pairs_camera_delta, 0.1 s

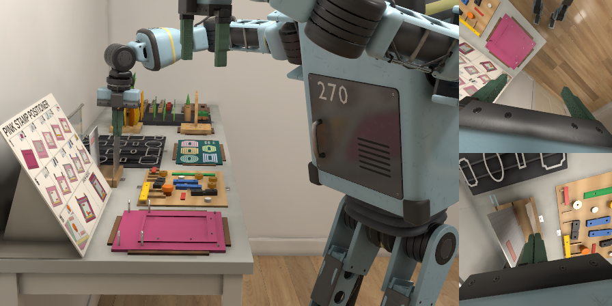R -315 -60 1642, -8 96 25, 100 6 7, 0. L -48 -175 1062, -4 97 25, 54 23 -81, 110. Base. Camera 1325, 4 -97 -25

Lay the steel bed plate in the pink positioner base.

R: position x=+0 y=-5 z=-1 rotation rx=+0.0 ry=+0.0 rz=+0.1 grip=-1 | base forward=+0 left=+0 turn_left=+0.0
